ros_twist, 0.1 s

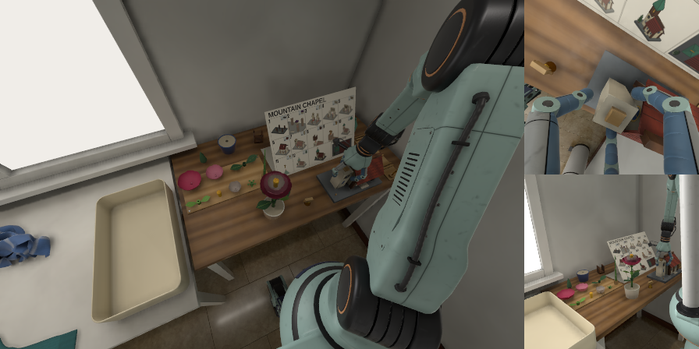R 351 -252 112, 11 6 -99, 7 -100 -5, 64, tips 0 -38 146, 35 20 146, -36 20 146. Base. Camera 38 189 763, 52 -17 -84, -31 -95 0

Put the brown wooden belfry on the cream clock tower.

twist: {linear: {x: 0.000, y: 0.000, z: 0.030}, angular: {x: 0.00, y: 0.00, z: 0.00}}
gripper: {position: 0.063}
thumb: {thumb_x: 0.000, thumb_y: 0.000, thumb_z: 0.000}
index: {index_x: -0.005, index_y: 0.003, index_z: 0.010}
middle: {middle_x: 0.000, middle_y: 0.000, middle_z: 0.000}
cmd_vel: {linear: {x: 0.000, y: 0.000}, angular: {z: 0.00}}
